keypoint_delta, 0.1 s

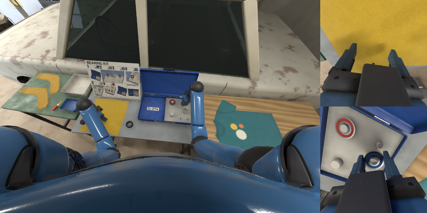R 196 704 440, -8 98 16, 87 -1 49, 45. L -441 730 335, -10 98 15, 79 17 -59, 78. Base. Head 0 60. Camera 793, 0 87 50, 100 0 0

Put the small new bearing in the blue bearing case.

R506513527509501505491501495 L500500500 B500500500
